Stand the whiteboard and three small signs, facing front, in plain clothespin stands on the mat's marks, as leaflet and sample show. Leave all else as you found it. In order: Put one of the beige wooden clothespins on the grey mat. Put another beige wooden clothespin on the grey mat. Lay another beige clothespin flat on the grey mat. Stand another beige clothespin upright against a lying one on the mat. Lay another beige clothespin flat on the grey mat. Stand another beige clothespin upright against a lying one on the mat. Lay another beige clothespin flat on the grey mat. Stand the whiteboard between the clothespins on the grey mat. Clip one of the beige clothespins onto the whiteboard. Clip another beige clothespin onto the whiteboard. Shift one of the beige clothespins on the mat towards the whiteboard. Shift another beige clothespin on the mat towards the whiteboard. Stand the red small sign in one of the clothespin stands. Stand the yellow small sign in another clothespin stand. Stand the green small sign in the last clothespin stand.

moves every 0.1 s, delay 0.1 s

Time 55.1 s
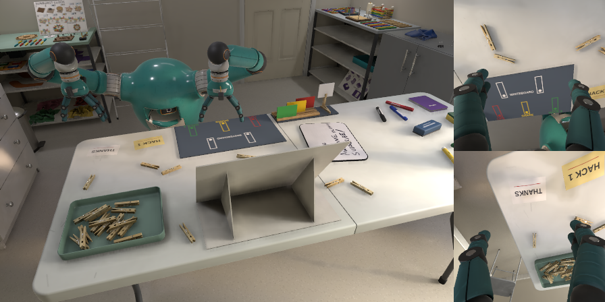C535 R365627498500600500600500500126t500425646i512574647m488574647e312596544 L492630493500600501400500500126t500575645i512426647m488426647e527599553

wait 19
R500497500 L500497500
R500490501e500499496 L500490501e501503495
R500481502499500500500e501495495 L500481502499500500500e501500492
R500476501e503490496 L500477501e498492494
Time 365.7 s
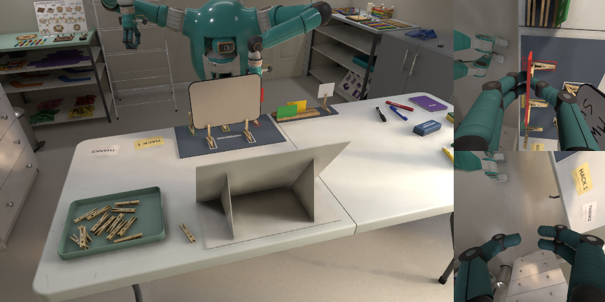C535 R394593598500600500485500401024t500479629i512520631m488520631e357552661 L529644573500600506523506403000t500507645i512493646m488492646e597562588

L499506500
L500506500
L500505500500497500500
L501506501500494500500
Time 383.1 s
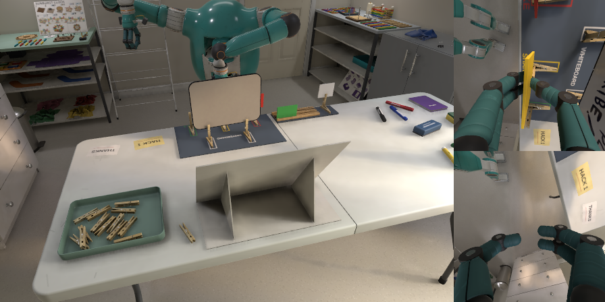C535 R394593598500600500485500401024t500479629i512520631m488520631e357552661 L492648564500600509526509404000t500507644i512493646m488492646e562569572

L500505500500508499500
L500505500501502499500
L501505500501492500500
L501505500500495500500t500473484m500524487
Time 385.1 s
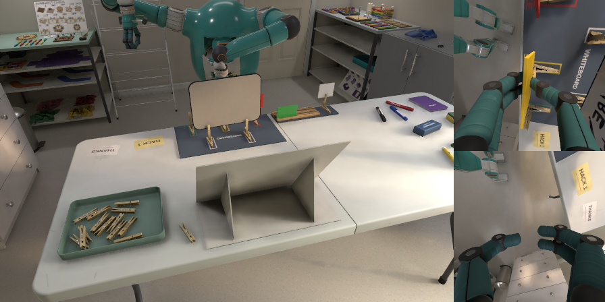C535 R394593598500600500485500401024t500479629i512520631m488520631e357552661 L492649564499599517524516404000t500507644i512493647m488492646e562571572

L500502499505499501500
hold
hold
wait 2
L501502500499499499500
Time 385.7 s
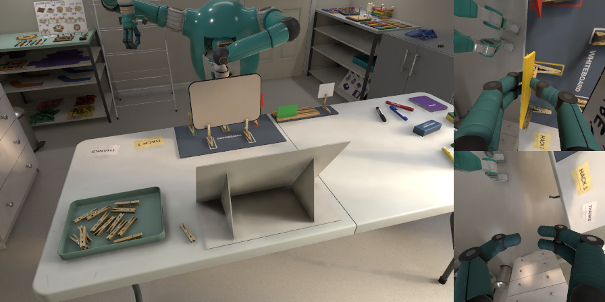C535 R394593598500600500485500401024t500479629i512520631m488520631e357552661 L492649563498598521525521405000t500507644i512493647m488492646e562573572

L501503500499496499500
L500504501500494500500
L500505501500502500500
L501505500500510500500
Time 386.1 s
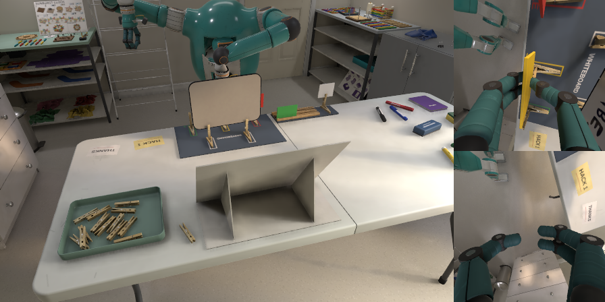C535 R394593598500600500485500401024t500479629i512520631m488520631e357552661 L492649563497598519530519407000t500507644i512493647m488492646e562572572

L501504500500502500500
L500503500500491500500
L500503500500495500500
L500503500500503500500
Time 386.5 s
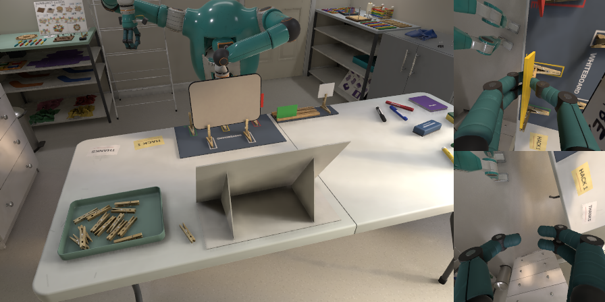C535 R394593598500600500485500401024t500479629i512520631m488520631e357552661 L492651563497598519530519406000t500507644i512493647m488492646e562573572

L500503500t500474484i500527484m500525486
L500503500500502499500
hold
hold
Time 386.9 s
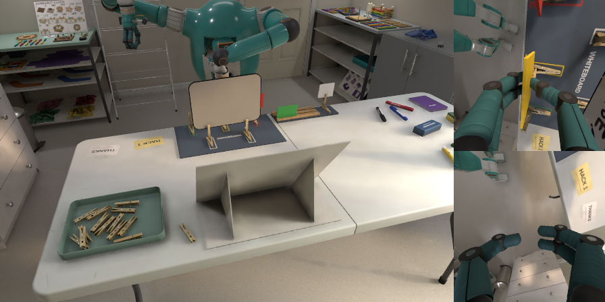C535 R394593598500600500485500401024t500479629i512520631m488520631e357552661 L492651563498598519526519405000t500507644i512493647m488492646e562573572

hold
L501504500
L501504501498501500500
L500505501
L500506501498500500500
hold
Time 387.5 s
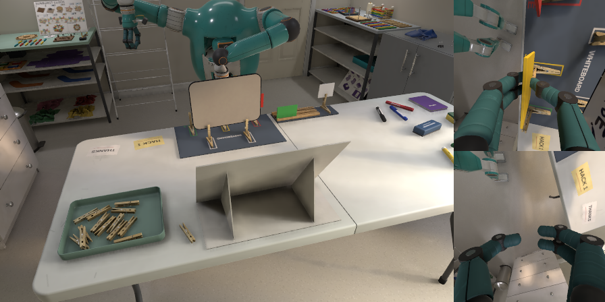C535 R394593598500600500485500401024t500479629i512520631m488520631e357552661 L492651563498598517526517405000t500507644i512493647m488492646e562573572

L501504500
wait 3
L500503500
L500502500t500480489i500521488m500519490
Lt500493497i500508497m500507497
Lt500501500i500499500m500499500
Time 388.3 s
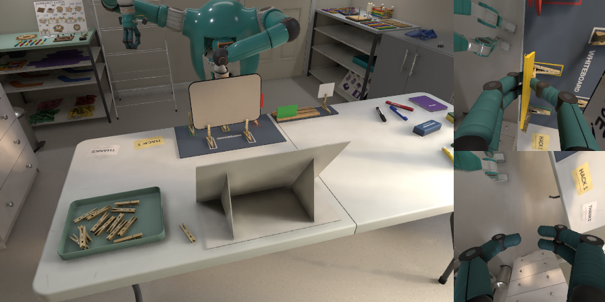C535 R394593598500600500485500401024t500479629i512520631m488520631e357552661 L492651563498599516526516405000t500507644i512493647m488492646e562573572

Lt500502500i500498500m500498500
Lt500503500i500497500m500497500
Lt500504500i500497500m500496500
Lt500509501i500492500m500493500
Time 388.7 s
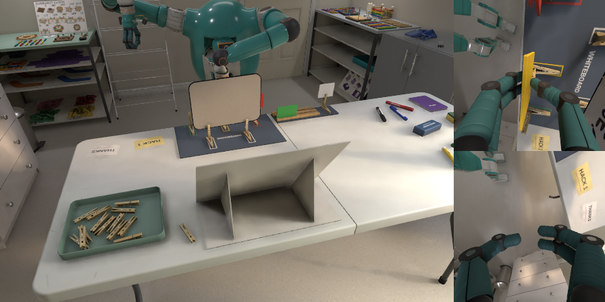C535 R394593598500600500485500401024t500479629i512520631m488520631e357552661 L492652563498599516526516405003t500510644i512490647m488489646e562573572

Lt500510501i500493500m500495500
Lt500506500
Lt500501500
Li500500499
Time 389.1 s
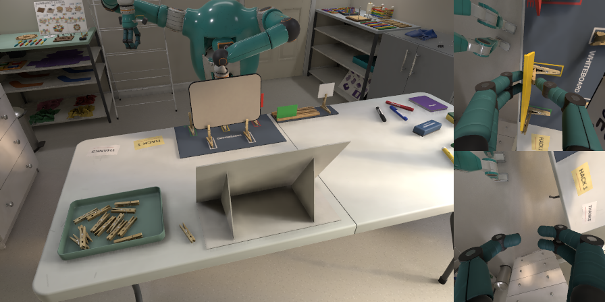C535 R394593598500600500485500401024t500479629i512520631m488520631e357552661 L492652564498599516526516405019t500519645i512483647m488484646e562573572

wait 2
L501486500499501499500
L504471500498501499500
L514462501497501500500
L528462503497502500500
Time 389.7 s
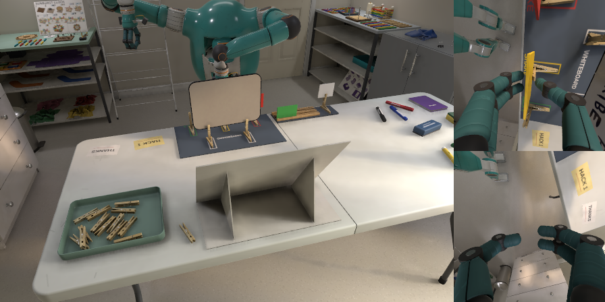C535 R394593598500600500485500401024t500479629i512520631m488520631e357552661 L493644563499599514525514404018t500518645i512483646m488483646e566567573

L542472503497502500500
L551485503497502500500
L555494503497502500500e550490523
L556498504497502499500e547491526
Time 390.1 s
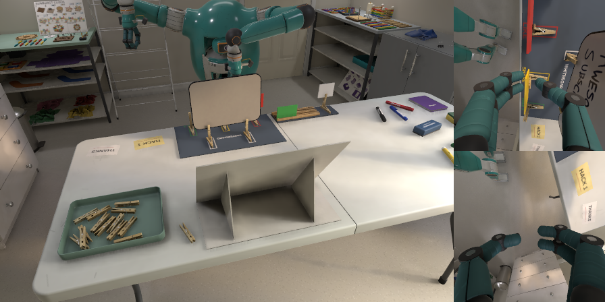C535 R394593598500600500485500401024t500479629i512520631m488520631e357552661 L512633565499600509522509403018t500518645i512483646m488483646e586560581

L556501504497501499500
L556505504497501499500
L554510503496502499500
L553518503497502499500
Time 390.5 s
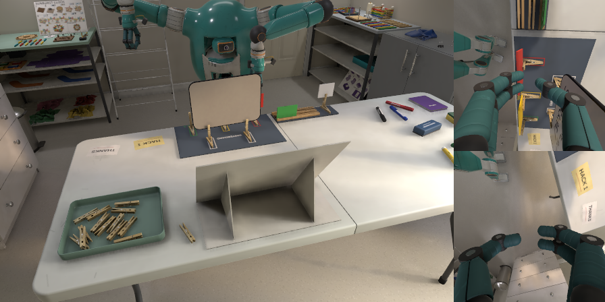C535 R394593598500600500485500401024t500479629i512520631m488520631e357552661 L536634566500600504520504402018t500518645i512483646m488483646e605559595

L550524503498501499500
L548526503498501499500
L542526502
L535524502
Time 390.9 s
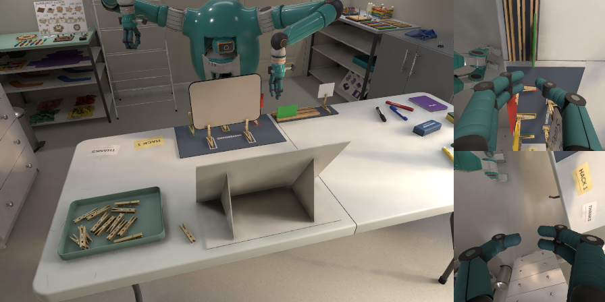C535 R394593598500600500485500401024t500479629i512520631m488520631e357552661 L558645568501600500518500402018t500518645i512483646m488483646e617562609

L523520502
L512515501
L505508500
hold
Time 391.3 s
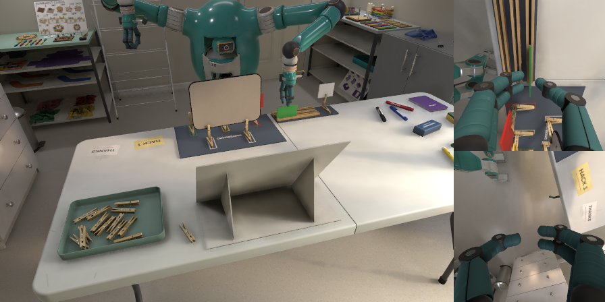C535 R394593598500600500485500401024t500479629i512520631m488520631e357552661 L567652569501600500518500402018t500518645i512483646m488483646e619564612

hold
hold
hold
L500505500500498501500e499499499
L501511500500495501500e498501497
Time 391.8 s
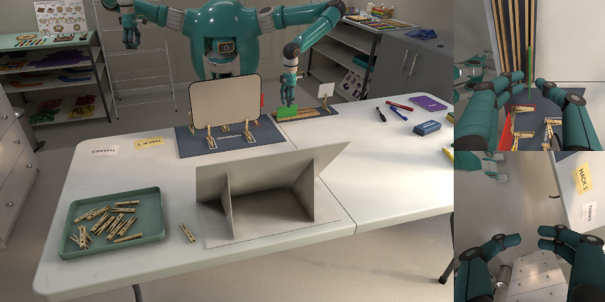C535 R394593598500600500485500401024t500479629i512520631m488520631e357552661 L567653569500600500519500402018t500518645i512483646m488483646e619563612

L501520499e498506494
L500527500e496510491
L499523500
L500516500
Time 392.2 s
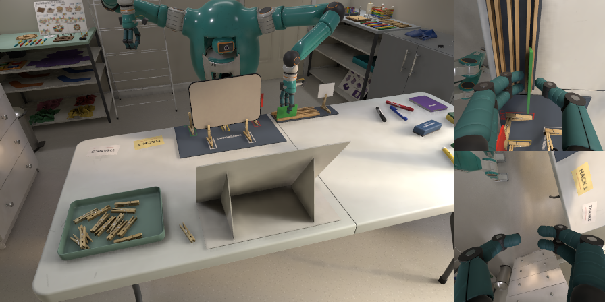C535 R394593598500600500485500401024t500479629i512520631m488520631e357552661 L567663568500600500522500403018t500518645i512483646m488483646e618567608

L500508500
hold
hold
Lt500497500i500503500m500504500
Lt500496500i500504500
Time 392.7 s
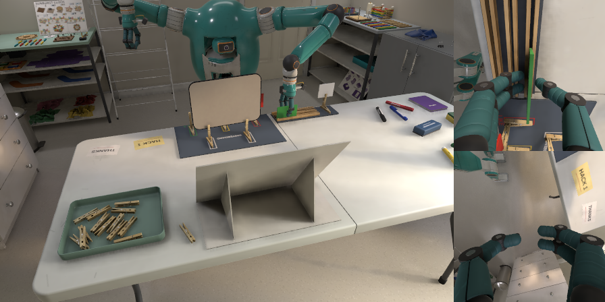C535 R394593598500600500485500401024t500479629i512520631m488520631e357552661 L567665568500600500522500403017t500518645i512484646m488484646e618568608

Lt500496500m500505500
Lt500496500i500504500m500505500
Lt500496500i500504500m500505500
Lt500496500i500504500m500505500
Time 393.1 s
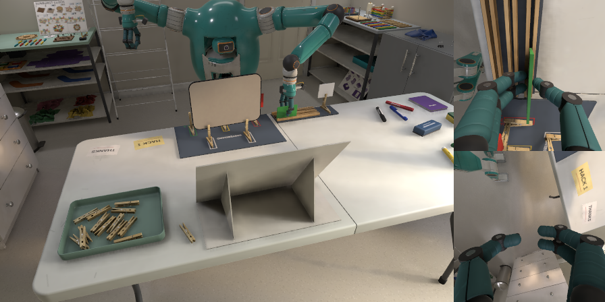C535 R394593598500600500485500401024t500479629i512520631m488520631e357552661 L567665568500600500522500403006t500512645i512489646m488490647e618568608

Lt500496500i500504500m500505500
Lt500496500i500504500m500502500
Lt500501500i500504500m500500499
Lt500495498i500503499m500506498
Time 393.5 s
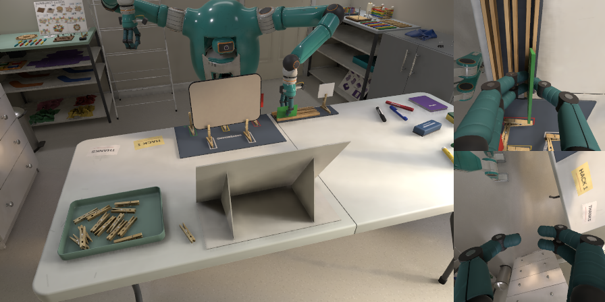C535 R394593598500600500485500401024t500479629i512520631m488520631e357552661 L567665568500600500522500403002t500510646i512491647m488492647e618568608

Lt500483491i500512494m500515493
Lt500472483i500520489m500522488
Lt500470480i500522487m500524486
hold
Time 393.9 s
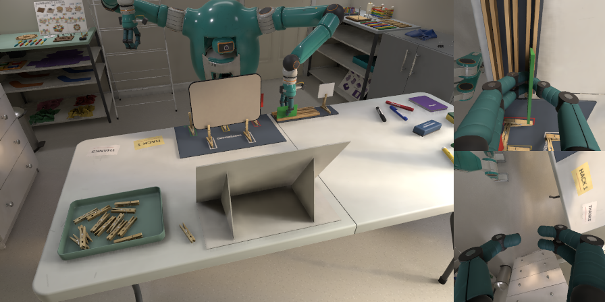C535 R394593598500600500485500401024t500479629i512520631m488520631e357552661 L567665569500600500522500403000t500508644i512493646m488494646e618568608

Lt500472482m500524487
L500500500
hold
L500497500
L500484500
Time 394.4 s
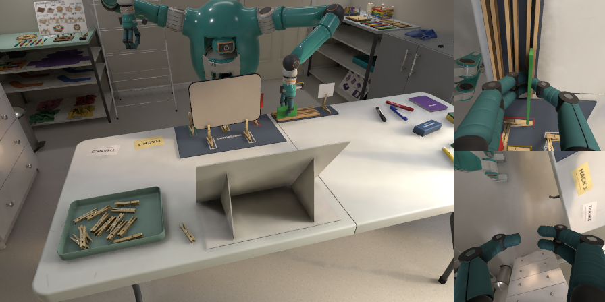C535 R394593598500600500485500401024t500479629i512520631m488520631e357552661 L567665569500600500522500403000t500508644i512493646m488494646e618568608

L500468500
L497453500
L492444500
L476449498
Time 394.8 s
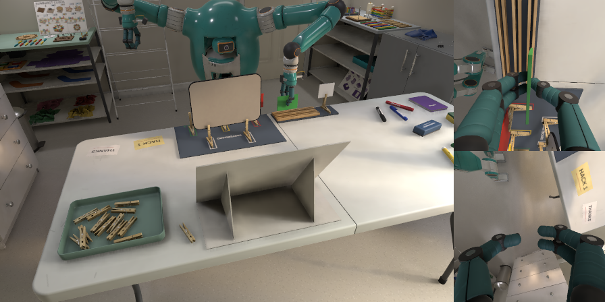C535 R394593598500600500485500401024t500479629i512520631m488520631e357552661 L565646568500600500522500403000t500508644i512493646m488494646e620561613

L458460497e483488478
L447469495501500500500
L443474494502499500500
L440481495503499501500
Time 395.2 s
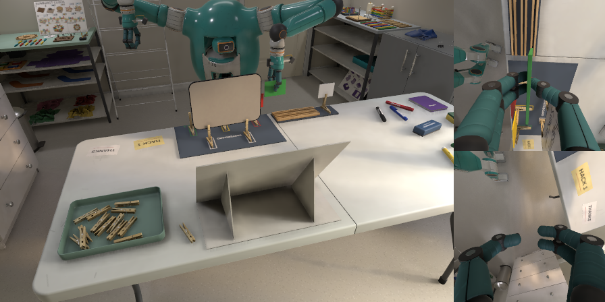C535 R394593598500600500485500401024t500479629i512520631m488520631e357552661 L545631566500600501523501403000t500508644i512493646m488494646e609557600

L439486495503500501500
L438492494503500501500e452497463
L437497494503500501500e447498466
L437499494503500501500e445502470
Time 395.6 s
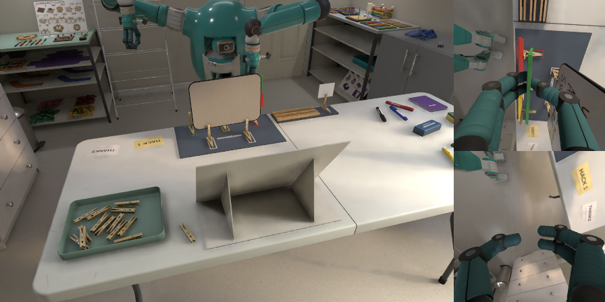C535 R394593598500600500485500401024t500479629i512520631m488520631e357552661 L518627564499600506523506403000t500508644i512493646m488494646e588557584

L437500494503500501500e445505475
L438499494502500502500e444503481
L438500495502500502500
L437501495502500501500
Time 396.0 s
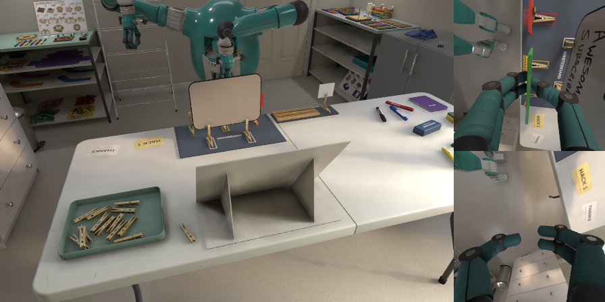C535 R394593598500600500485500401024t500479629i512520631m488520631e357552661 L490626561498599510523510403000t500508644i512493646m488494646e563558574

L437501494502500501500
L438506494502500501500
L443513495502499501500
L453524496
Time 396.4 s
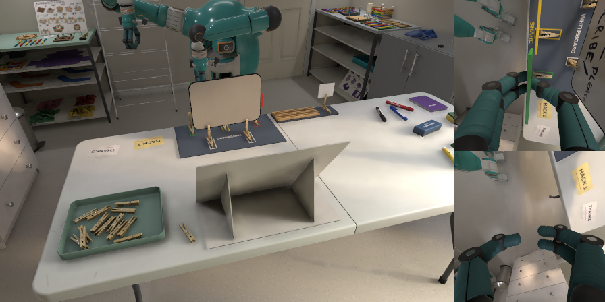C535 R394593598500600500485500401024t500479629i512520631m488520631e357552661 L464629559497599514523514404000t500508644i512493646m488494646e536564574

L467531496500500501500
L480528497
L488519498
L495510498
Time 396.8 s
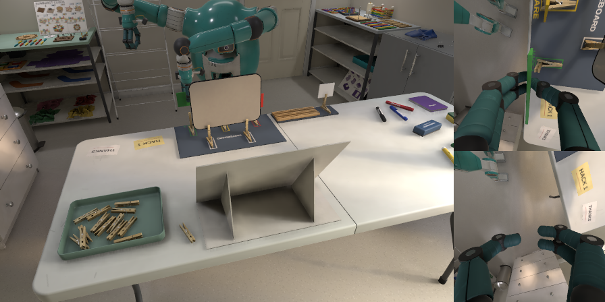C535 R394593598500600500485500401024t500479629i512520631m488520631e357552661 L453640558497599515523515404000t500508644i512493646m488494646e524572576

hold
hold
hold
hold
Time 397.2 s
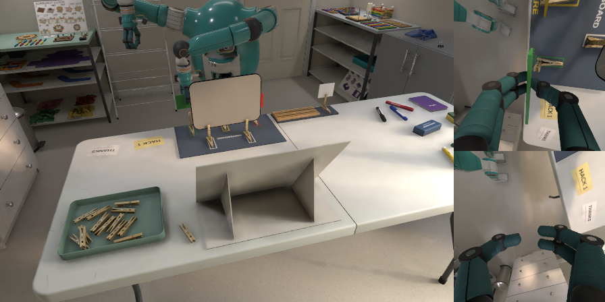C535 R394593598500600500485500401024t500479629i512520631m488520631e357552661 L453641557497599514523514404000t500508644i512493646m488494646e523572576

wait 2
L502504499495501500500
L504508497492501500500
L504508497494501500500
L502506498
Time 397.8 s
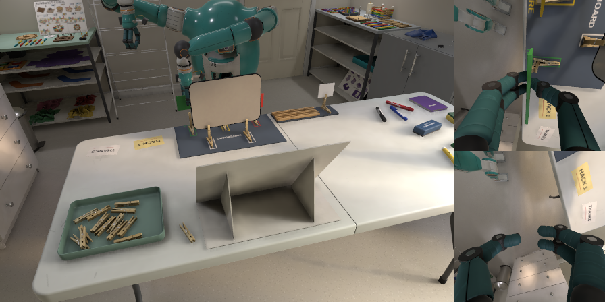C535 R394593598500600500485500401024t500479629i512520631m488520631e357552661 L454643557497600507522507403000t500508644i512493646m488494646e526572575

L500504499
hold
hold
hold
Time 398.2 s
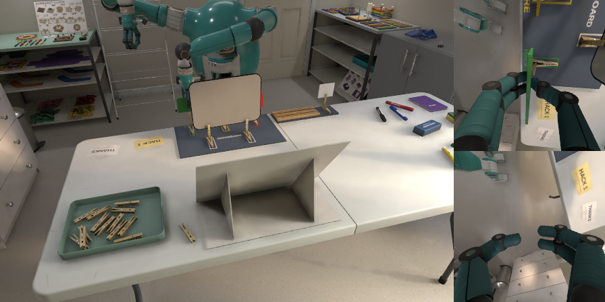C535 R394593598500600500485500401024t500479629i512520631m488520631e357552661 L454645556497600506522507403000t500508644i512493646m488494646e526572575

L500501500
L500505500
L501507500t500473483i500523487
L501507499
L500506499500497501500
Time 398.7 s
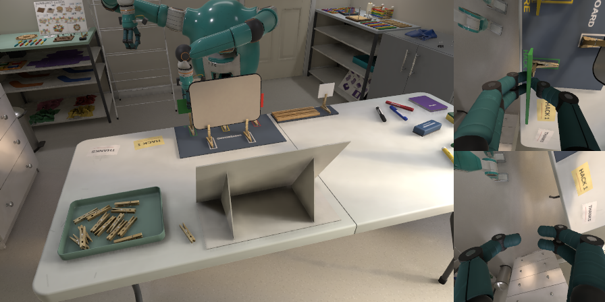C535 R394593598500600500485500401024t500479629i512520631m488520631e357552661 L454647556497600506522507403000t500508644i512493646m488494646e526573575

L500507500500494501500
L501506500500498500500
L501505500500508499500
L500506500
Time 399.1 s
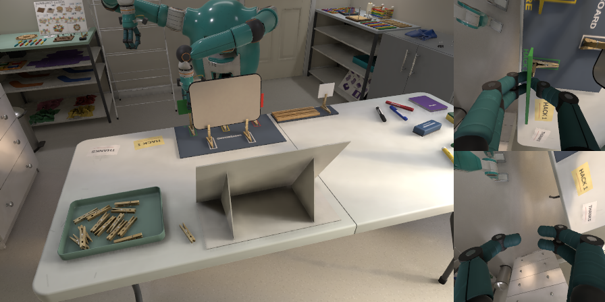C535 R394593598500600500485500401024t500479629i512520631m488520631e357552661 L454647556496600506521507403000t500508644i512493645m488494646e526574575

L500505500500495500500
L501505500500494500500
L501505500501505499500
hold
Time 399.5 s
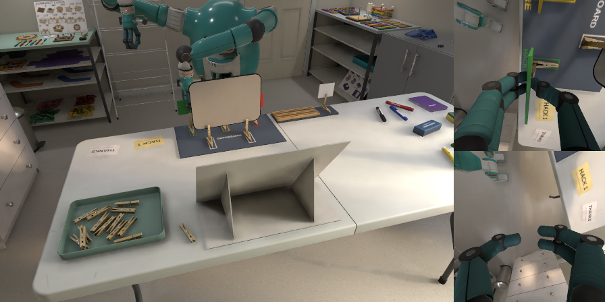C535 R394593598500600500485500401024t500479629i512520631m488520631e357552661 L454647556496600506521507402000t500508644i512493645m488494646e525574575

L500506500500495500500
L501506500500492500500
L501505500500499500500
L501505500500504500500
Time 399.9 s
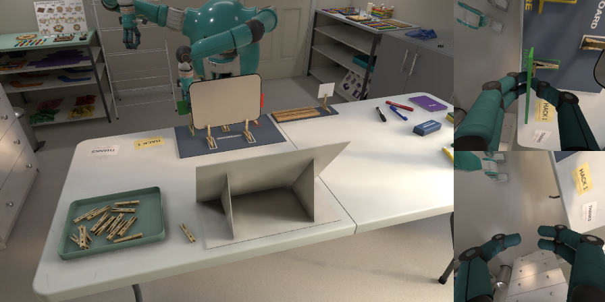C535 R394593598500600500485500401024t500479629i512520631m488520631e357552661 L454648556496600506525507403000t500508644i512494645m488493646e526574575

hold
hold
hold
hold
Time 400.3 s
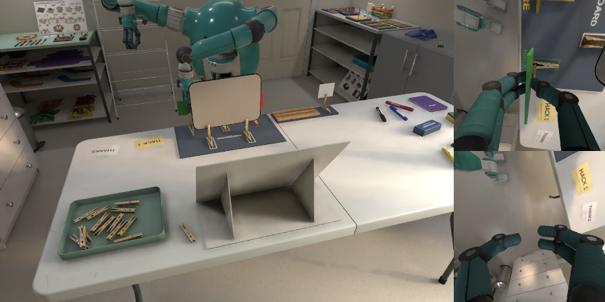C535 R394593598500600500485500401024t500479629i512520631m488520631e357552661 L454648556496600506522507403000t500508644i512493645m488493646e526574575

L500503500
hold
hold
hold
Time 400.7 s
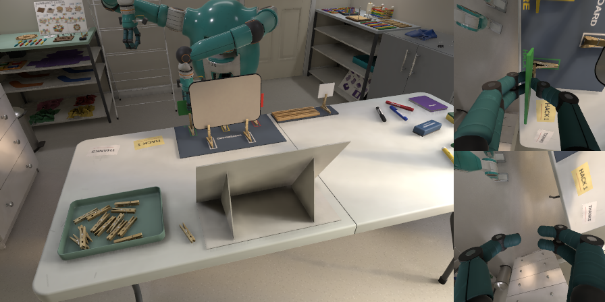C535 R394593598500600500485500401024t500479629i512520631m488520631e357552661 L454648556496600506522507403000t500508644i512493645m488493646e526574575

hold
L501505499501497500500
L501507498501495500500
L501508498502498500500
L501508498502503500500
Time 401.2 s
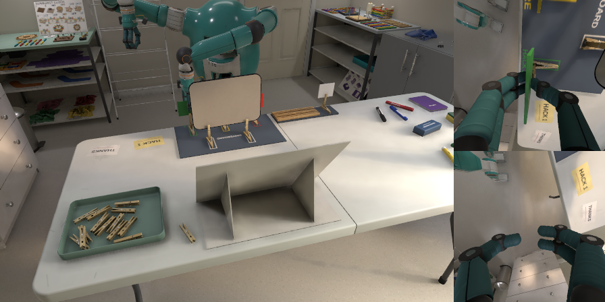C535 R394593598500600500485500401024t500479629i512520631m488520631e357552661 L454649555495600507526508404000t500508644i512494645m488493646e526576575

L501508498502504500500
L501507498
L501506499501500500500
hold
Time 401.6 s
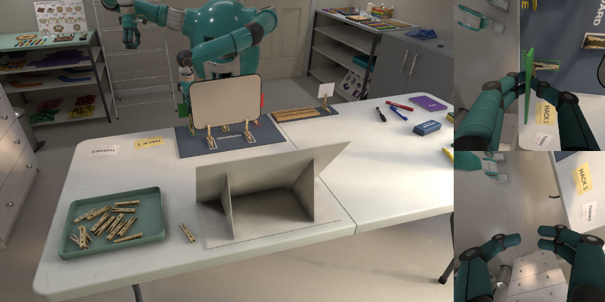C535 R394593598500600500485500401024t500479629i512520631m488520631e357552661 L454651555495599509523510403000t500508644i512493645m488493646e525577575

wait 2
L500502500
Lt500479489i500518491m500519491
Lt500493497i500506497m500507497
Lt500501500i500499500m500499500
Lt500502500i500498500m500498500
Lt500503500i500497500m500497500
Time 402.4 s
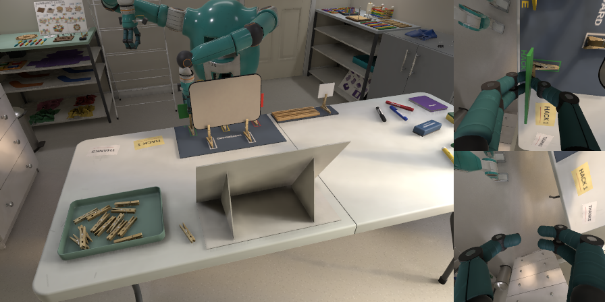C535 R394593598500600500485500401024t500479629i512520631m488520631e357552661 L454652554495599510523510403002t500510645i512491646m488491647e525578575

Lt500504500i500497500m500496500
Lt500508500i500493500m500492499
Lt500506501m500494500
hold
